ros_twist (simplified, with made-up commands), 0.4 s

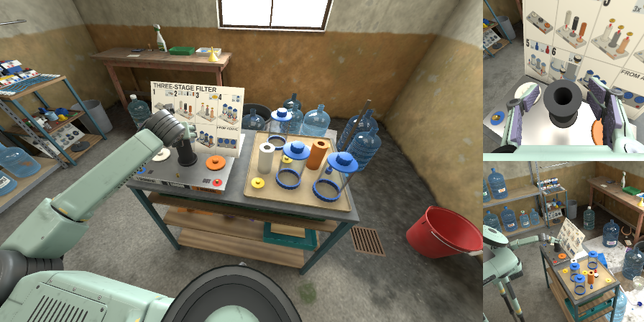R 805 153 161, 78 10 -62, 13 -99 0, 84. Camera 237 -10 557, 70 -9 -70, -12 -99 0

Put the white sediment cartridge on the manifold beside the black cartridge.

twist: {linear: {x: -0.054, y: -0.146, z: 0.107}, angular: {x: 0.02, y: 0.14, z: -0.47}}
gripper: {position: 0.072}
